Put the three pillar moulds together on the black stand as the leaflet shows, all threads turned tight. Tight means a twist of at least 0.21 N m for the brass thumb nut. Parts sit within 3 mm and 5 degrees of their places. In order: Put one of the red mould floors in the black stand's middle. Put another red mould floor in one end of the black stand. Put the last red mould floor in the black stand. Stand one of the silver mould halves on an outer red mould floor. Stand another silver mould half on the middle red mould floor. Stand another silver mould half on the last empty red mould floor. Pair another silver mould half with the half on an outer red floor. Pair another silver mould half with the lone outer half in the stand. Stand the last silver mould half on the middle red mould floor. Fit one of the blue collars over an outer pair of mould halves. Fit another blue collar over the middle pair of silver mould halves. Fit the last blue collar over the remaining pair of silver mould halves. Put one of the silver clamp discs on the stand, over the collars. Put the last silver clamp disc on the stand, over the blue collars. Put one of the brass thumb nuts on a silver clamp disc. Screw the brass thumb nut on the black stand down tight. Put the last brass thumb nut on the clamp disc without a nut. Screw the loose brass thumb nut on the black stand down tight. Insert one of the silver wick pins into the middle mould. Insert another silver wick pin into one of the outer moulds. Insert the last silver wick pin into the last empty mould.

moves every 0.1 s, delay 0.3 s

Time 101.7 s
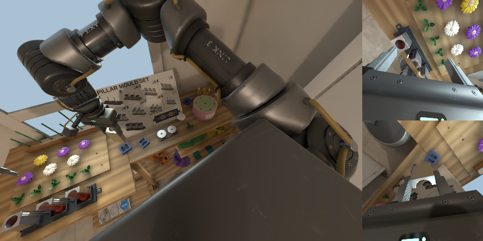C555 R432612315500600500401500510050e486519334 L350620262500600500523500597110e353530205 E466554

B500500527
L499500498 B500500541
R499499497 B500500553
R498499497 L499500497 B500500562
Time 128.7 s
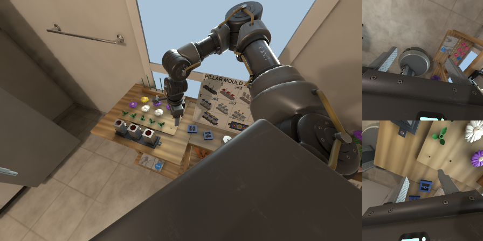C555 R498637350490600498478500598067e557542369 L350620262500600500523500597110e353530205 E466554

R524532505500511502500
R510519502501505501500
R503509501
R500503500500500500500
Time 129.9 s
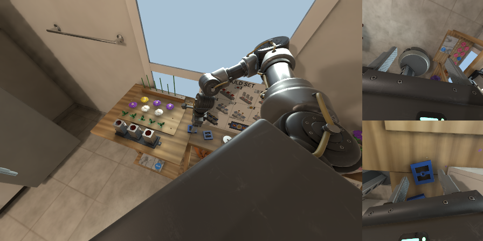C555 R518660354483599501508500600067e581560366 L350620262500600500523500597110e353530205 E466554

R500505500
R500502500
R500501500
hold
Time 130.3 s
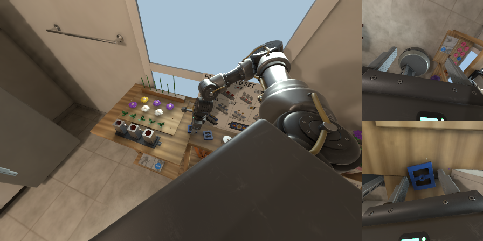C555 R518665354483599501508500600055e580563366 L350619262500600500523500597110e353530205 E466554

hold
hold
R500501500500500500490
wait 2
R499493500
R496483500
R486469499
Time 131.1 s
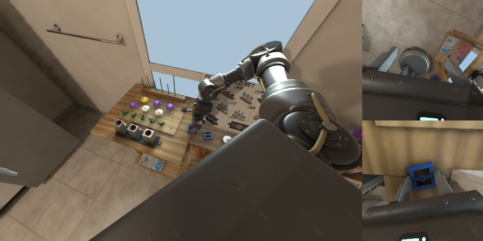C555 R518665355483599501508500600050e580563366 L350620262500600500523500597110e353530205 E466554

R474458498500502500500
R459452498500503500500e462468509
R446451498500504500500e448462509
R440457498500504499500
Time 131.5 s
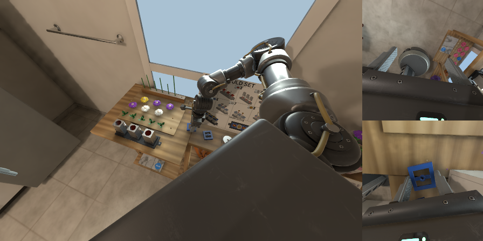C555 R513656354483598501508500600050e575556367 L349619262500600500523500597110e352530205 E466554

R437466498500505499500
R438481498500505500500
R438492498500504501500
R438499498500504501500
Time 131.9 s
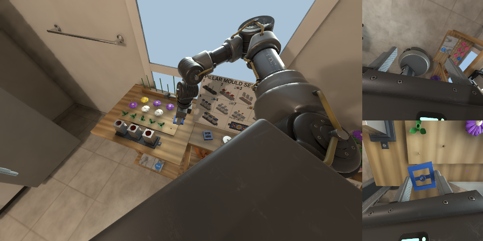C555 R494639353483599502514500599050e558545370 L350620262500600500523500597110e353530205 E466554

R438500498500505500500
R438500498501505500500e444501483
R438500497501505501500e444500478
R437500497501504501500
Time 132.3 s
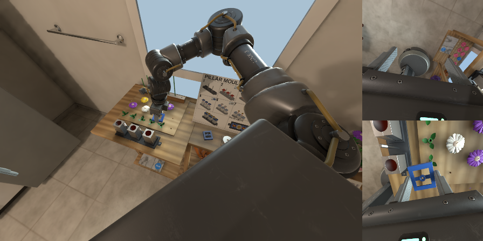C555 R463634352484599503522500598050e525543365 L350620262499600500523500597110e353530205 E466554

R438499498500504501500
R441500499500504501500
R446500500501504500500
R458500500501503500500
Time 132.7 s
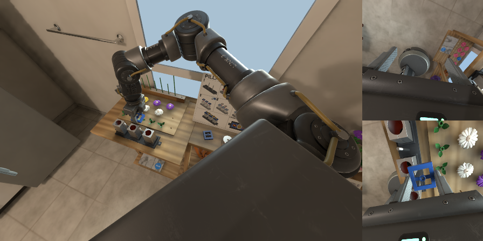C555 R436633351484599504528500596050e500543354 L350619262500600500523500597110e353530205 E466554

R471503500501502501500
R485510501
R497516502
R501517502
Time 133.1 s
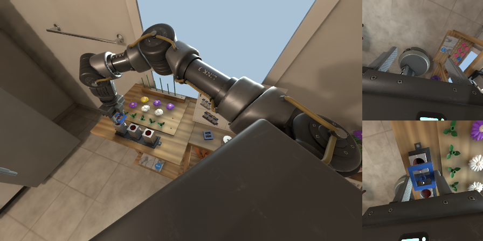C555 R415633350485599505534500594050e483547340 L350620262500600500523500597110e353530205 E466554

R501513501
R500507500
hold
hold
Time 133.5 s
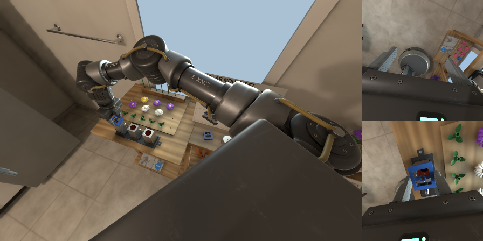C555 R412639350484599506534500594050e481552338 L350619262500600500523500597110e353530205 E466554

hold
hold
hold
R500500500
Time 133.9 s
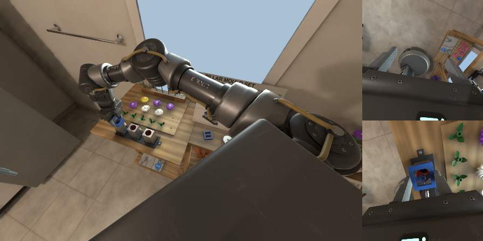C555 R412640350484599506534500594050e481552339 L350619262500600500523500597110e353530205 E466554

R500502500
R501504500
R501505500
R500505500
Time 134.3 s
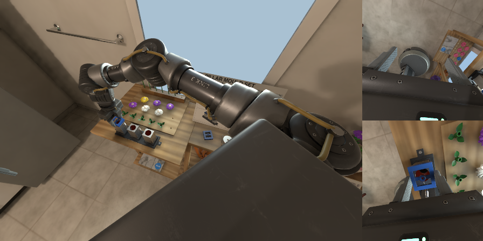C555 R412640350484599506534500594050e481552339 L350619262500600500523500597110e353530205 E466554

R500505500
R500505500
R500504500
R500503500
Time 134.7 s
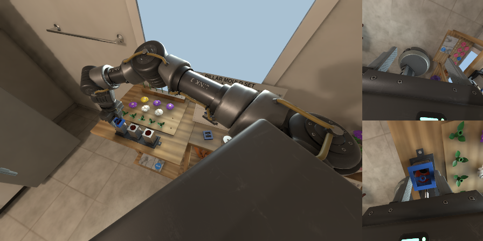C555 R412643350484599506534500594050e481554338 L350619262500600500523500597110e353530205 E466554

hold
hold
R500501500500500500510
hold
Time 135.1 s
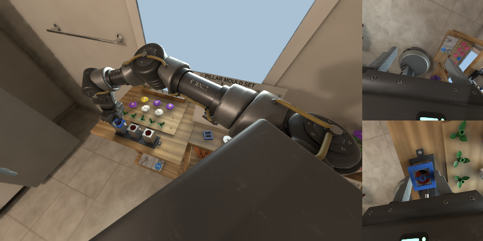C555 R412644350484599506534500594050e481555338 L350619262500600500523500597110e353530205 E466554

hold
hold
hold
hold
R501491500
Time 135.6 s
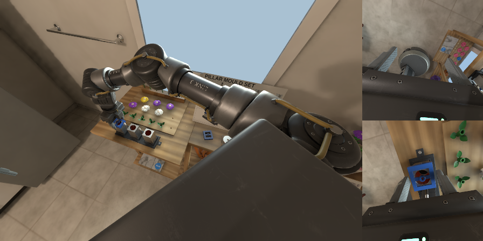C555 R412645350484599506534500594060e481555338 L350619262500600500523500597110e353530205 E466554

R502482500500501500500
R506469502500504499500
R514462503499508499500
R527468506499517498500
R542481510498526497500e530484525
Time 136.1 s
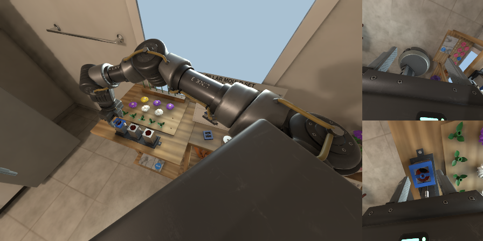C555 R413637350485599506536500593060e482550339 L350619262500600500523500597110e353530205 E466554

R555491514497534497500e535482527
R563498515496539496500e542483528
R565501514496541496500e542486525
R566501514495542497500e547490525
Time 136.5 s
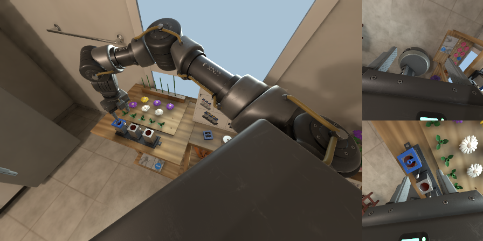C555 R430627354490599508567500574060e495541350 L350619262500600500523500597110e353530205 E466554

R563500513495540498500e548491522
R560501512495538498500e549493519
R550501510495532499500
R536501507496523499500
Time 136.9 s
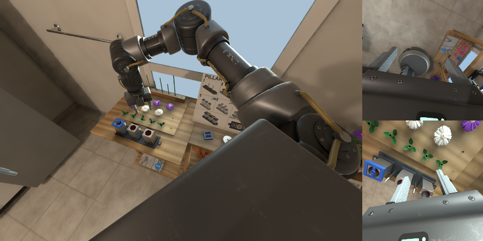C555 R457628360498600505597501522060e515536361 L350620262500600500523500597110e353530205 E466554

R520500504498513499500
R508500501499506500500
R502500500
hold
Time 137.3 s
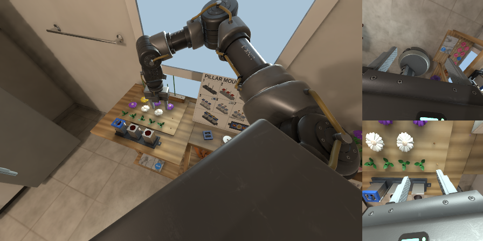C555 R473628364500600500599500486060e529536366 L349619262500600500523500597110e352530205 E466554

hold
hold
B500500497
B500500488
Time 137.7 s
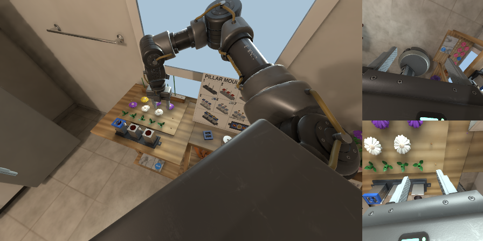C555 R474628364500600500599500485060e531536366 L350620262500600500523500597110e353530205 E466554

B500500476
L501499502 B500500463
R503501502500500500500 L502499503 B500500451
B500500442
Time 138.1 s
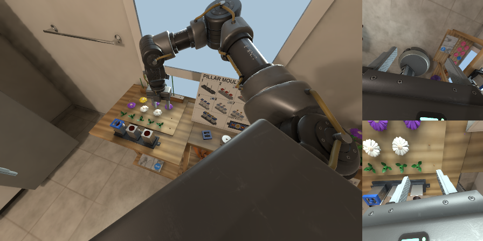C555 R474628364500600500599500485060e531536367 L350620262500600500523500597110e353530205 E466554

B500500435
L501499500 B500500430
B500500426
B500500425
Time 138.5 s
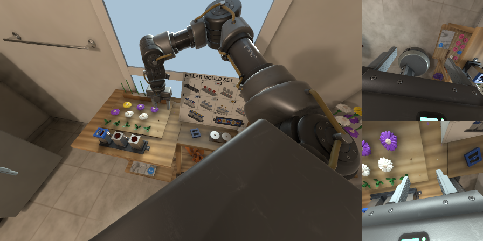C555 R474628364500600500599500485060e531536366 L350620263500600500523500597110e353530205 E466554

R501500500 B500500426
B500500429
L500500500 B500500434
R500499499 B500500441
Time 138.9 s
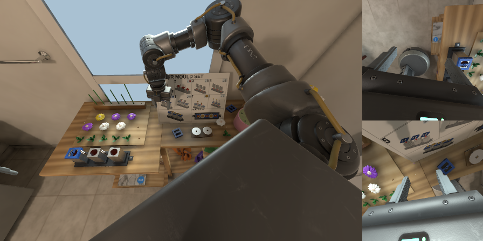C555 R474628364500600500599500485060e531536366 L350619263500600500523500597110e353530205 E466554

B500500451
R499499499 L499500498 B500500461
B500500473
L500500498 B500500486
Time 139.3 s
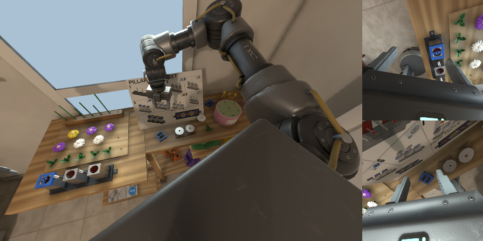C555 R474628364500600500599500485060e528536366 L350619263500600500523500597110e353530202 E466554

R498500498 L499500497
hold
hold
hold
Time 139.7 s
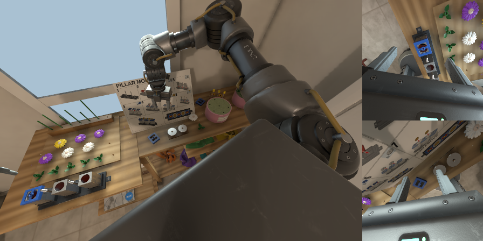C555 R474628364500600500599500485060e531536366 L350619262500600500523500597110e353530205 E466554

R501500501 L501500501
hold
hold
hold
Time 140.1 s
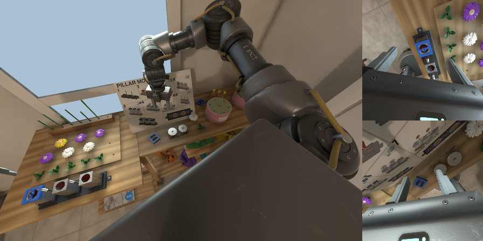C555 R474628364500600500599500485060e531536366 L350619262500600500523500597110e353530205 E466554

R507491501500501500507
R516480502499503500500e517481499
R530467505498506500500e532470498
R542460508497508501500e546470497
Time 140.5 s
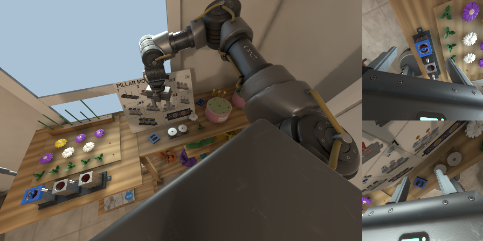C555 R474628364500600500599500485060e531536366 L350620262500600500523500597110e353530205 E466554

R550468512497510501500
R554482516496511501500e555488496
R553493523496511501500e551492494
R550498529496511501500
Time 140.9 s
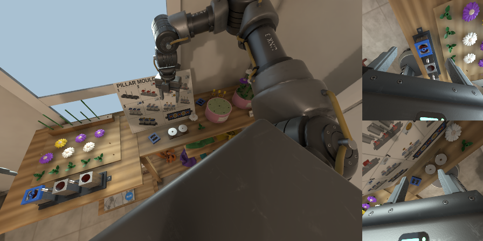C555 R488613367499600497597501475067e544526366 L350620262500600500523500597110e353530205 E466554

R546500535496511501500
R544501542497511501500
R541503549497511501500
R538508553497511501500
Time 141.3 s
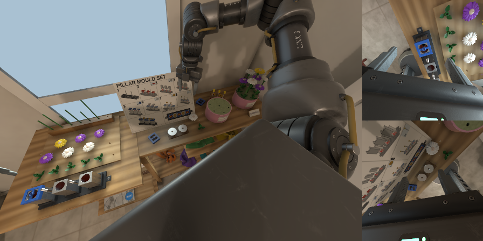C555 R513610380495599491590500457067e571524363 L349619262500600500523500597110e353530205 E466554

R533520552498510501500
R528532548498508501500
R519544536499506501500
R511551522
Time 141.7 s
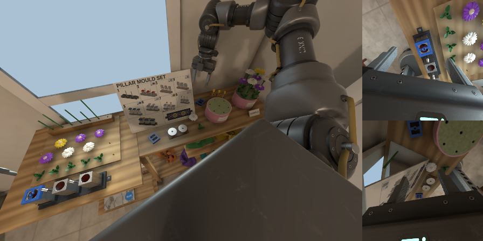C555 R528613399491599487583500445067e575528364 L349619262500600500523500597110e353530205 E466554

R505554509501501500500
R501553502e494538504
R499551500e494538503
R498545500
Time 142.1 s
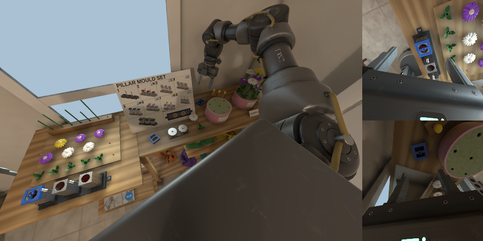C555 R536635412489598486579500439067e568544368 L350620262500600500523500597110e353530205 E466554

R498532500
R499519500
R500509499
hold
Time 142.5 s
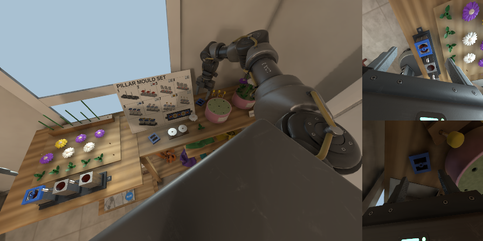C555 R535653412489598486579500439067e565556369 L349620262500600500523500597110e353530205 E466554

hold
hold
R501504502500501500500
R501509503
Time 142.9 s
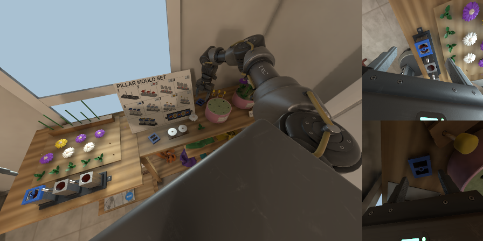C555 R535657412489599487579500439067e564560370 L349620262500600500523500597110e353530205 E466554

R501516502
R500521501
R500518500
R500511500500501500477
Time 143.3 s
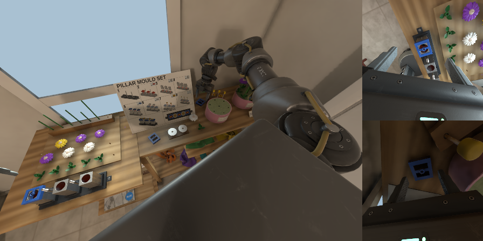C555 R536659413489598487579500438067e563561370 L350620262500600500523500597110e353530205 E466554

R500505500
R500502499500500500500
hold
R500500500
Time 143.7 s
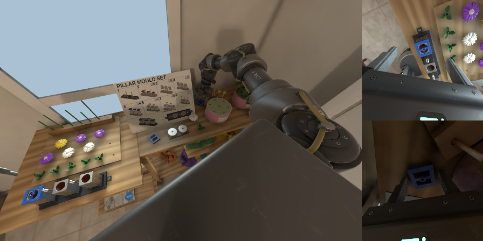C555 R536666413489598487578500437063e560567369 L350620262500600500523500597110e353530205 E466554

hold
hold
R500500500500500500490
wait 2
R500490500
R500478500
R500462500
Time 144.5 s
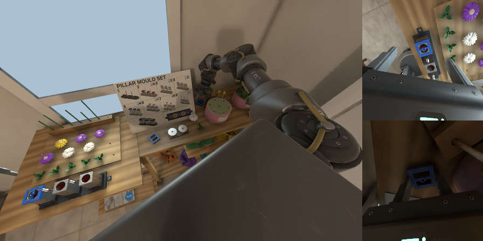C555 R536666413489598487578500438050e560567369 L350620262500600500523500597110e353530205 E466554

R500450499
R500444499
R500442499
R498442498e505463496
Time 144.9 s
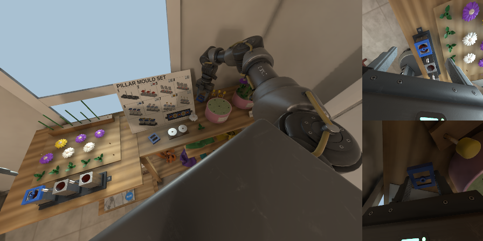C555 R536651413489599487578500438050e565557369 L349620262500600500523500597110e353530205 E466554

R496443495499501500500
R488445485499504499500
R478451474499507500500e512467491
R467466462500510500500e515475491
